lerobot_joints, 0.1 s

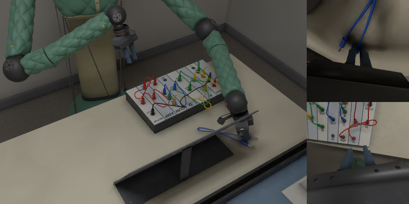R joints 56 15 -70 123 47 -102 51, 564 165 1033, 28 23 -93, 64 -77 0, 29. L joints 47 40 -40 62 32 -84 -103, 941 606 817, 14 34 -93, -92 38 0, 13. Torso joints 771. Camera 1775 8 1938, -70 15 -70, 21 98 0
{"right_j1.pos": 55.9, "right_j2.pos": 14.8, "right_j3.pos": -69.8, "right_j4.pos": 123.5, "right_j5.pos": 46.9, "right_j6.pos": -102.5, "right_j7.pos": 51.1, "right_grip.pos": 26, "left_j1.pos": 46.5, "left_j2.pos": 39.8, "left_j3.pos": -39.9, "left_j4.pos": 62.2, "left_j5.pos": 31.9, "left_j6.pos": -83.8, "left_j7.pos": -103.1, "left_grip.pos": 11, "t1.pos": 771.5}

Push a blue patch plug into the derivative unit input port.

{"right_j1.pos": 56.0, "right_j2.pos": 14.7, "right_j3.pos": -69.8, "right_j4.pos": 123.5, "right_j5.pos": 47.0, "right_j6.pos": -102.6, "right_j7.pos": 51.2, "right_grip.pos": 26, "left_j1.pos": 45.2, "left_j2.pos": 38.5, "left_j3.pos": -35.1, "left_j4.pos": 63.1, "left_j5.pos": 28.5, "left_j6.pos": -85.9, "left_j7.pos": -105.1, "left_grip.pos": 0, "t1.pos": 770.7}
